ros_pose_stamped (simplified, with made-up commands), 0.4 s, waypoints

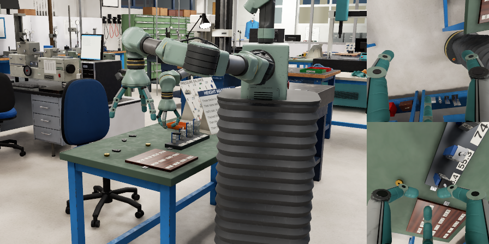R 505 -276 92, -1 0 -100, -86 50 1, 40, tips 0 -29 133, 24 14 133, -24 14 133. L 425 419 304, 0 0 -100, 0 -100 0, 142, tips 0 82 147, 71 -41 147, -71 -41 147. Base. Camera -39 1744 582, 22 -95 -22, -97 -22 1
right_pose: {position: {x: 0.5054, y: -0.2763, z: 0.0921}, orientation: {x: 0.499, y: -0.867, z: -0.002, w: 0.002}}
right_gripper: {position: 0.0404}
right_thumb: {thumb_x: 0.0000, thumb_y: -0.0285, thumb_z: 0.1328}
right_index: {index_x: 0.0243, index_y: 0.0143, index_z: 0.1326}
right_middle: {middle_x: -0.0243, middle_y: 0.0137, middle_z: 0.1326}
left_pose: {position: {x: 0.4245, y: 0.4193, z: 0.3037}, orientation: {x: -1.000, y: 0.000, z: 0.001, w: 0.000}}
left_gripper: {position: 0.1421}
left_thumb: {thumb_x: 0.0000, thumb_y: 0.0820, thumb_z: 0.1466}
left_index: {index_x: 0.0711, index_y: -0.0410, index_z: 0.1465}
left_middle: {middle_x: -0.0711, middle_y: -0.0411, middle_z: 0.1465}
base: {forward: 0.0000, left: 0.0000, turn_left: 0.000}

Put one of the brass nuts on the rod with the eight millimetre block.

right_pose: {position: {x: 0.5519, y: -0.2704, z: 0.0891}, orientation: {x: 0.770, y: -0.638, z: -0.002, w: 0.002}}
right_gripper: {position: 0.0406}
right_thumb: {thumb_x: 0.0000, thumb_y: -0.0290, thumb_z: 0.1325}
right_index: {index_x: 0.0249, index_y: 0.0142, index_z: 0.1333}
right_middle: {middle_x: -0.0248, middle_y: 0.0136, middle_z: 0.1324}
left_pose: {position: {x: 0.4242, y: 0.4193, z: 0.3039}, orientation: {x: -1.000, y: 0.000, z: 0.001, w: 0.000}}
base: {forward: -0.0002, left: -0.0001, turn_left: 0.000}
